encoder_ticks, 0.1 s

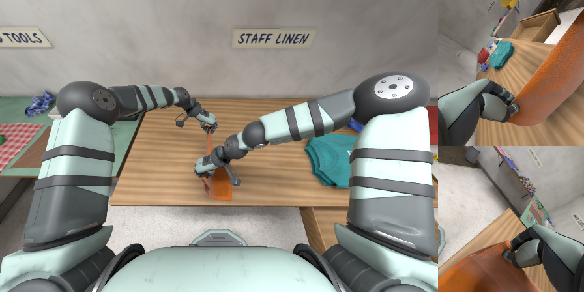R joints 120 17 55 122 18 -3 -75, 352 49 1000, -1 0 -100, 2 100 0, 1, tips 12 36 102, 13 50 105, 3 50 105, -10 44 102. L joints 115 8 23 70 -18 -45 -76, 568 45 1000, 1 0 -100, 2 100 0, 1, tips 13 -37 102, 15 -51 105, 3 -49 105, -11 -44 102. Torso joints 796. Base. Head 0 55. Camera 128 0 1518, 57 0 -82, 0 -100 0
3408,2245,2669,3433,2249,2011,1193,1,12,36,102,13,50,105,3,50,105,-10,44,102,3355,2144,2310,2839,1842,1538,1183,1,13,-37,102,15,-51,105,3,-49,105,-11,-44,102,796,0,0,2048,2048,2674

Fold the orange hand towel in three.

3381,2209,2669,3409,2243,2033,1195,0,16,58,91,16,32,98,4,41,102,-10,44,102,3340,2157,2295,2837,1833,1543,1166,0,16,-57,91,16,-33,98,4,-42,102,-11,-44,102,796,0,0,2048,2048,2672
